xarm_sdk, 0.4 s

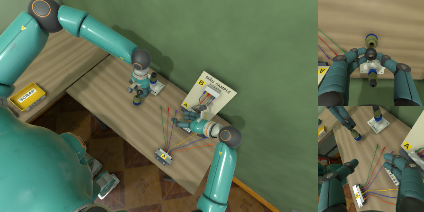R 530 -217 146, 5 72 -69, 87 -38 -33, 59, tips 0 -38 145, 12 37 146, -12 38 146. L 514 15 114, 0 1 -100, -7 100 1, 21, tips 0 20 146, 12 -18 147, -12 -16 147. Camera 235 -237 794, 38 18 -91, 65 -75 12
right.set_servo_cartesian([530.3, -217.0, 146.1, -154.6, -40.0, 49.4])
right.set_gripper_position(397)
right.move_thumb(0.0, -38.4, 144.8)
right.move_index(11.5, 37.2, 146.2)
right.move_middle(-11.5, 37.8, 146.4)
left.set_servo_cartesian([514.1, 14.7, 114.4, 179.3, 0.3, -175.8])
left.set_gripper_position(140)
left.move_thumb(0.0, 20.5, 145.6)
left.move_index(11.5, -18.3, 147.2)
left.move_middle(-11.5, -16.5, 146.5)

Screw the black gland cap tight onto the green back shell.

right.set_servo_cartesian([530.2, -216.9, 146.0, -154.6, -40.0, 49.4])
right.set_gripper_position(401)
right.move_thumb(0.0, -38.6, 144.8)
right.move_index(11.5, 37.5, 146.2)
right.move_middle(-11.5, 38.6, 146.3)
left.set_servo_cartesian([508.9, 14.8, 111.5, 179.5, -4.3, -175.8])
left.set_gripper_position(40)
left.move_thumb(0.0, 9.6, 141.9)
left.move_index(11.5, -8.9, 144.3)
left.move_middle(-11.5, -10.3, 144.3)
